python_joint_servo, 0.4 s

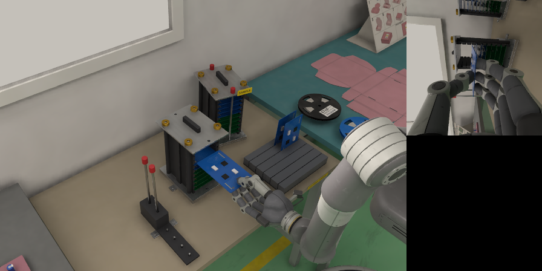R joints -80 59 -12 129 -136 94 -18, 466 309 936, 100 0 -7, -7 -1 -100, 0, tips 0 -10 175, 30 9 177, 0 9 177, -30 9 178. Torso joints 795. Base. Camera -54 920 1826, 57 -49 -66, -64 -77 1
arm.servo_j([-1.396, 1.038, -0.202, 2.259, -2.379, 1.645, -0.308])
arm.gripper.move(0.000)
arm.move_thumb(0.000, -0.010, 0.175)
arm.move_index(0.030, 0.009, 0.177)
arm.move_middle(0.000, 0.009, 0.177)
arm.move_ring(-0.030, 0.009, 0.178)
torso.move(0.795)
base.move(0.000, 0.000, 0.000)

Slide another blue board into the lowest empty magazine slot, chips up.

arm.servo_j([-1.377, 1.029, -0.217, 2.260, -2.401, 1.623, -0.300])
arm.move_thumb(0.000, 0.010, 0.165)
arm.move_index(0.030, -0.001, 0.173)
arm.move_middle(0.000, -0.001, 0.173)
arm.move_ring(-0.030, -0.003, 0.173)
